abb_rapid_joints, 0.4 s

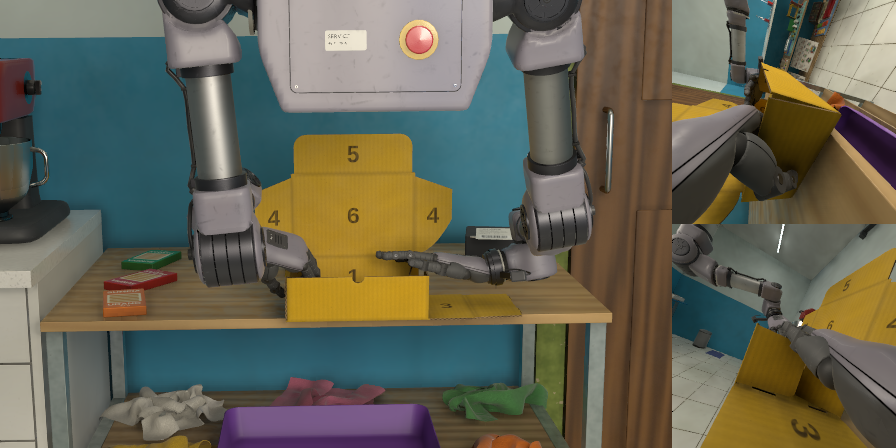R joints 13 10 69 89 -91 -85, 421 -110 836, -12 68 -72, 18 73 66, 30, tips 57 103 75, 30 143 97, 5 154 102, -20 145 97, -44 123 85. L joints -5 -5 107 43 -74 -108, 451 109 853, 58 -14 -80, 8 99 -11, 24, tips 15 -26 123, 22 -66 124, 5 -63 125, -12 -63 122, -32 -64 110. Torso joints 537. Base. Camera -1346 89 1309, 98 -3 -18, -3 -100 -1
T_ROB_R: MoveAbsJ [13.2,10.1,68.9,89.1,-91.4,-85.4], vmax, fine, tool0;
T_ROB_R: g_MoveTo 30.1;
T_ROB_R: Set_thumb [57.0,103.2,74.7];
T_ROB_R: Set_index [30.3,143.0,96.5];
T_ROB_R: Set_middle [5.0,153.6,102.2];
T_ROB_R: Set_ring [-20.1,144.9,97.2];
T_ROB_R: Set_little [-44.4,122.7,84.6];
T_ROB_L: MoveAbsJ [-5.0,-5.2,107.2,42.8,-74.3,-108.3], vmax, fine, tool0;
T_ROB_L: g_MoveTo 23.7;
T_ROB_L: Set_thumb [14.7,-26.0,123.0];
T_ROB_L: Set_index [22.2,-66.5,124.3];
T_ROB_L: Set_middle [5.0,-62.9,124.6];
T_ROB_L: Set_ring [-12.2,-63.0,121.6];
T_ROB_L: Set_little [-31.6,-63.8,109.6];
Set_torso [537.5];
Set_base [0.0,0.0,0.0];

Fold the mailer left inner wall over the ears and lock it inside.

T_ROB_R: MoveAbsJ [13.6,9.8,67.2,88.4,-91.6,-84.2], vmax, fine, tool0;
T_ROB_R: g_MoveTo 29.3;
T_ROB_R: Set_thumb [55.1,104.2,74.6];
T_ROB_R: Set_index [30.6,143.0,96.5];
T_ROB_R: Set_middle [5.0,153.8,102.4];
T_ROB_R: Set_ring [-20.1,144.5,97.7];
T_ROB_R: Set_little [-43.2,117.8,90.4];
T_ROB_L: MoveAbsJ [-5.4,-4.3,107.6,42.9,-73.9,-107.8], vmax, fine, tool0;
T_ROB_L: g_MoveTo 5.6;
T_ROB_L: Set_thumb [16.6,-41.9,119.7];
T_ROB_L: Set_index [21.2,-56.3,122.2];
T_ROB_L: Set_middle [5.0,-52.8,122.2];
T_ROB_L: Set_ring [-12.1,-58.9,121.6];
T_ROB_L: Set_little [-30.3,-59.6,109.6];
Set_base [0.0,0.1,0.0];
